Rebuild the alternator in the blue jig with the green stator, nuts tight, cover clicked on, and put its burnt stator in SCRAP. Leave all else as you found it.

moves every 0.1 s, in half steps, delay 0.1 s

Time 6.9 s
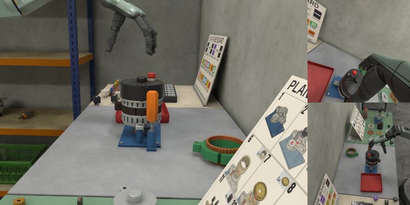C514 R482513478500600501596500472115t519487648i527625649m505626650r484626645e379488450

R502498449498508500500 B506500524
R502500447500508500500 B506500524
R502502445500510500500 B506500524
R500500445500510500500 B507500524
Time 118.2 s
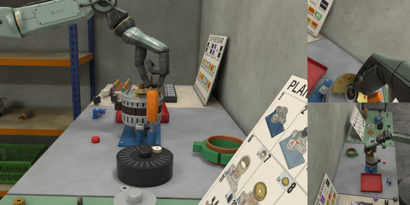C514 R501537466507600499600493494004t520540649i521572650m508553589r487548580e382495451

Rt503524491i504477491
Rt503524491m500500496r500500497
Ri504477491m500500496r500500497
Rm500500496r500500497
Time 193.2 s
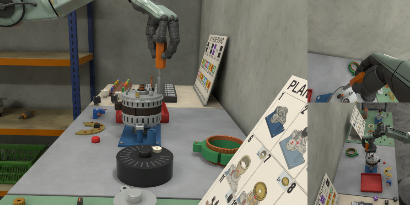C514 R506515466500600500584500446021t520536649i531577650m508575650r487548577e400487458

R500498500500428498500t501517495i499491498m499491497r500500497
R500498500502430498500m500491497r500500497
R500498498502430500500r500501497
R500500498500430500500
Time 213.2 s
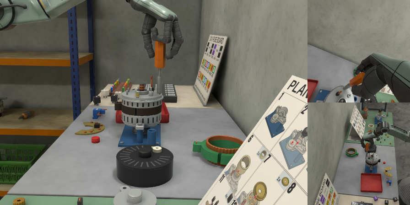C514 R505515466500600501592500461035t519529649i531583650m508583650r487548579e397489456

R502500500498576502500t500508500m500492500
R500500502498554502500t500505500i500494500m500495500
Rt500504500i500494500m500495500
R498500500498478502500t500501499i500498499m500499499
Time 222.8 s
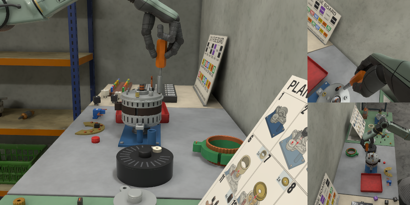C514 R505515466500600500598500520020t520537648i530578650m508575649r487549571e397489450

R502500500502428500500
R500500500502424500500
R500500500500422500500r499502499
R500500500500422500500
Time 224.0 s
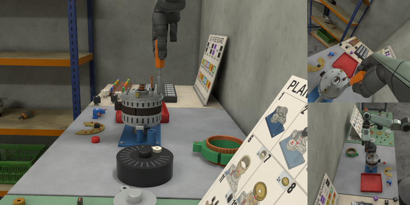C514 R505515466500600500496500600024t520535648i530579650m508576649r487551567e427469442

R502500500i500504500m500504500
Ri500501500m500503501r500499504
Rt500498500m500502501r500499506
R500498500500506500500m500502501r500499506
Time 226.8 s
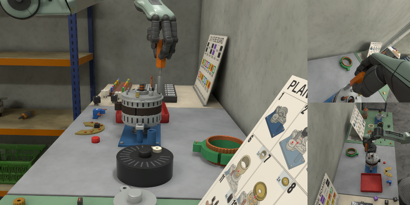C514 R506515467500600500553500415024t519534649i531577650m508576650r487549580e407482464

R500500500500422500500t502525491i498488496m499490495
R500500500500424500500t502524492m499490496r500500497
R500500500500426498500t502524492i498487496m499489496r500500497
R500500500502426498500r500500497
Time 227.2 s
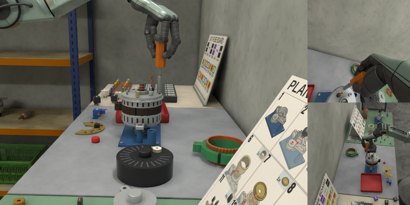C514 R506515466499600500591500458020t520537648i531576650m508575649r487549575e398488457

R500500500502428500500r500500497
R500500498500430500500r500501497
R500500498500430500500
R500500500502428500500r500501497
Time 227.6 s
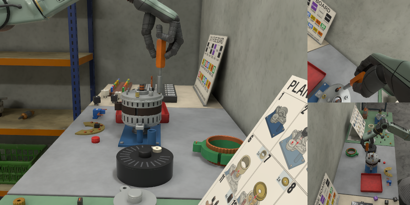C514 R505515466500600499599500511020t519537648i531576650m507575649r487549571e397490451

R500500500502426500500
R500500498502424500500r499501498
R500500498500424500500
R500500498500422502500
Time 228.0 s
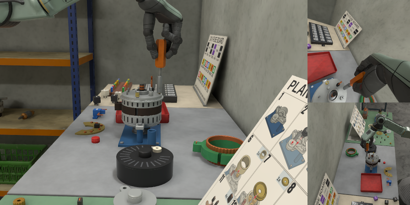C514 R505515467500600500579500562020t519537648i531576650m507575649r487550568e403486446

R500500500500422502500
R502500498502422502500
R500500498502422502500
R500498498500440500500
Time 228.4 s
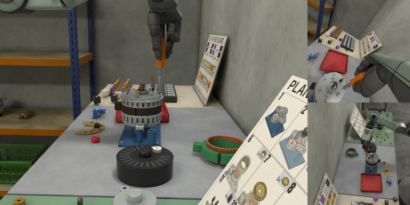C514 R506515467500600500531500595020t519537648i531576650m507575649r486551568e417477442

R500498500500470500500
hold
hold
hold
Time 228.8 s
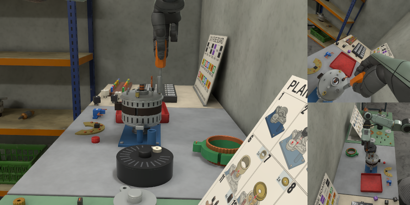C514 R506515467500600501504499600020t519537648i531576650m507575649r486551568e425471441

hold
R500490498
R500482500500502500500
R498476502500510500500
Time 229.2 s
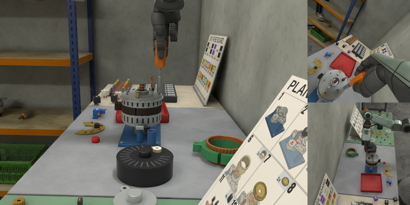C514 R506515466500600501504499600020t519537648i531576650m507575649r486551568e425471441

R495476503498518500500
R493478503498528500500
R495478505500534500500
R493480507500536500500
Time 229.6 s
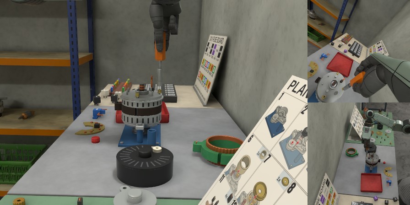C514 R505510467501600500517500598020t519537648i531576650m507575649r486551568e422474442

R493480507500536500500
R493480507500538500500
R495480507500538500500
R495480505500536500500
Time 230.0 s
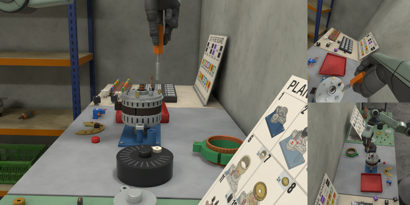C514 R504505468500600500544500590020t519537648i531576650m507575649r486551568e415479443

R495478505500536500500
R493480505500536500500
R493480505500536500500
R493482507500536500500
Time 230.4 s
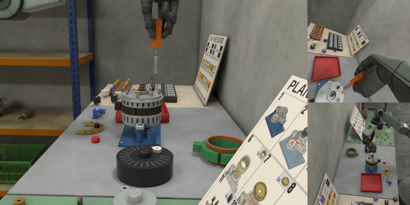C514 R502501469500600500568500574020t519537648i531576650m507575649r486551568e409483445

R492482509500536500500
R488486510500536500500
R488492512500538500500
R485500513500538500500
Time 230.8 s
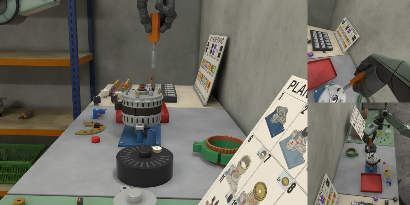C514 R500497471500600500586500552020t519537648i531576650m507575649r486551568e404486448

R486504511500536500500
R488510512498536500500
R490514510498536500500t501524492i498487496m500490496r500501499
R490516508500536500500
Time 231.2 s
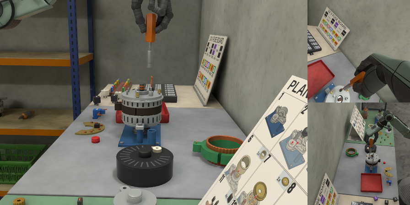C514 R498498474500600500597500525020t519537648i531576650m507575649r486551568e399489452

R488518508500536500500
R490518508500536500500
R490518508500536500500
R490516508500536500500
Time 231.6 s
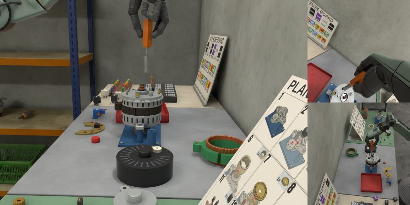C514 R495502475500600500600500497020t517537648i531575650m508575649r486552567e394490455

R490516508498538500500
R490518508498538502500t504523493
R490518508500536502500
R492516509500536500500
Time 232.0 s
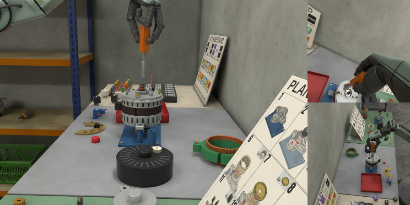C514 R493506477500600500595500469020t517537648i531575650m508575649r486552567e392491459

R492516509500536500500
R490516508500536500500
R492516509500532500500
R493512507500524500500
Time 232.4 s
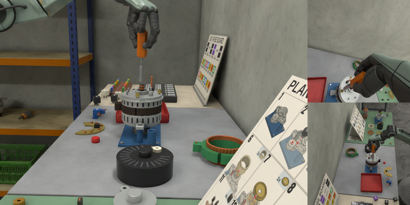C514 R491510479500600500583500444020t518537648i531575650m508575649r486552567e392490462

R495506503500514500500
R498502500500508502500
R500500500500502502500t505524492i497487496
hold
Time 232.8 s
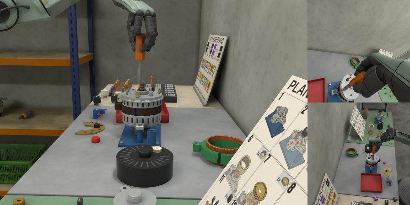C514 R490512480500600500574500433020t518537648i531575650m508575649r486552567e393489464

hold
hold
hold
hold
R500502498
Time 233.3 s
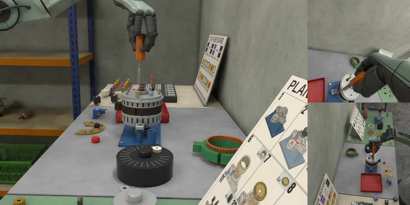C514 R490512480500600500575500433020t519537648i530576650m508575649r486552567e393489464

R502506498
R502508498
R502506498
hold
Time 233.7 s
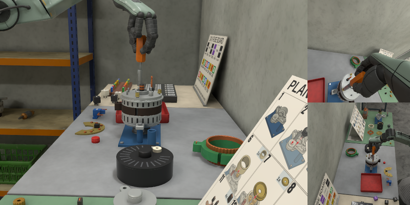C514 R491513480500600500575500433020t519537648i530576650m508575649r486552567e393489464

R500500500
hold
hold
R500500500
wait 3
R500500500t503528490i498484494m500488495
R500502502t504529489i498483494m500487494
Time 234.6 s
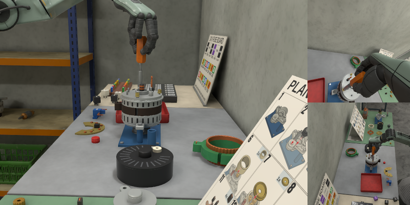C514 R491513479500600500575500433020t519537648i530576650m508575649r486552567e393489464

R500504502
R500504500
R498506500
R498506500500498500500
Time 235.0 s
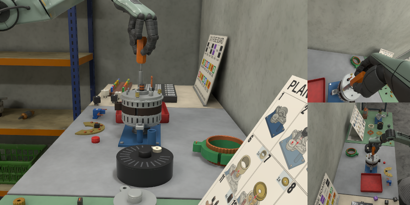C514 R491514480500600500575500433019t519537648i531575650m508575649r486552567e393489464

R500506502500484500500
R500506502500468500500
R498506502500454500500
R498506500500446500500
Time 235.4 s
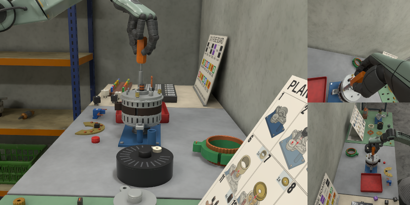C514 R491514480500600500582500443019t519537648i531575650m508575649r486552567e391491462

R500502498500464500500
R500498500
R500498502500498498500
hold
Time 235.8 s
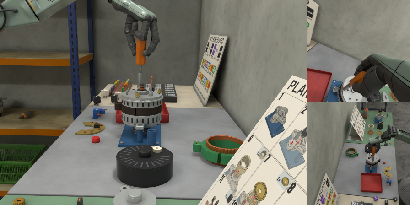C514 R491515480499600500594500466020t520537648i531575650m508575649r486552567e387492459

hold
R498502498500484500500
R496504497500466500500
R496504497500448500500
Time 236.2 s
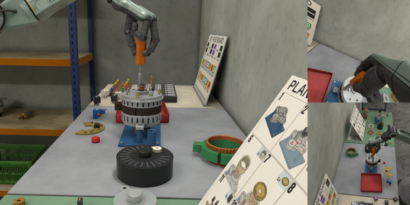C514 R491515480500600500596500470019t520537648i531576650m508575649r486552567e386493458

R498504498500436500500
R498504500500430500500
R498504500500428500500
R500504498502428500500
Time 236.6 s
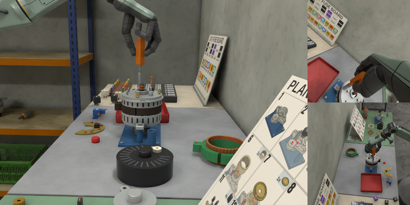C514 R490515480500600499599500515019t520537648i531576650m508575649r486552567e385494453

R500502498502428502500
R500500500500426502500
R500500500500424500500
R500500498500422500500
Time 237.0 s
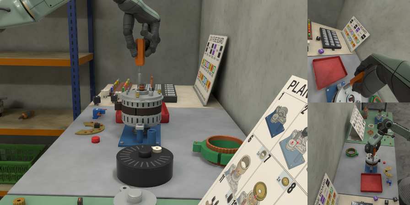C514 R490516480500600500576500564020t520537648i531575650m508575649r486552567e391492450

R498500498500422502500
R500500498500422502500
R500500500500420502500
R500498498500436502500t502529489m499488495
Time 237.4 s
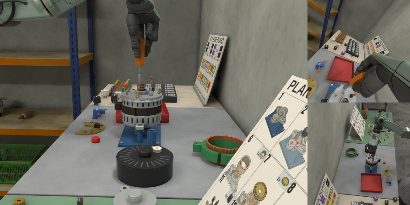C514 R490516480501600500528500596020t520537648i531575650m508575649r486552567e405486448

R500498498500468502500
hold
hold
hold
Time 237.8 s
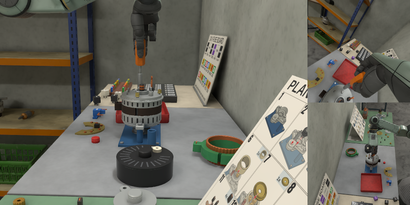C514 R490516480500600500499500600019t519537648i531575650m508575649r486552567e413481448

R500500500t501517495i498490497m500493497
Rt500502500i500499500m500499500
Rt500499500i500501500m500501500
hold
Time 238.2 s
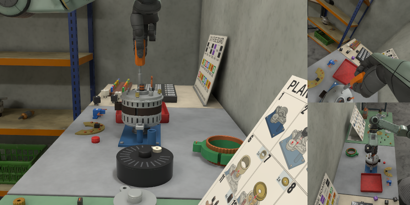C514 R490516480500600500499500600021t519535649i531576650m508575649r486552567e413481448

Rt500500499i500501500m500501500
Ri500501500m500501500
Rt500497500i500505500m500505500
Rt500495500i500506500m500507500r500498505
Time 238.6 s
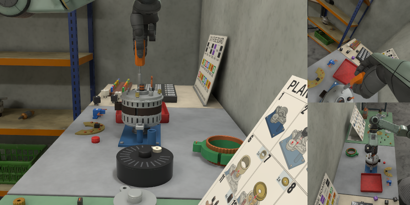C514 R490516480500600500499500600025t519534648i531578650m508578650r486552567e413481448

Rm500505500r501497508
Ri500501500m500502500r501498509
R500500500500514500500r500499506
R500500500500546500500r500500504
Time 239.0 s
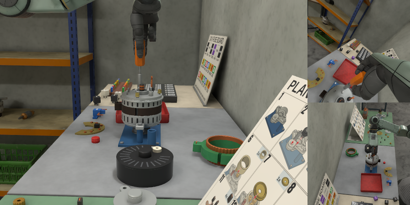C514 R490516480500600500500500600035t519529648i531583650m508583650r487549576e413481448

R500500500500572500500r500500503
R498500500500580500500
R498500502500582498500
R500500502500580498500
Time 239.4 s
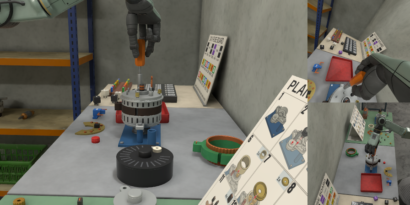C514 R490516480499600500551500586035t519529648i531583650m508583649r487549580e401487448

R500500502500578500500
R500500500498576500500
R500500500498574498500
R500500502498572498500
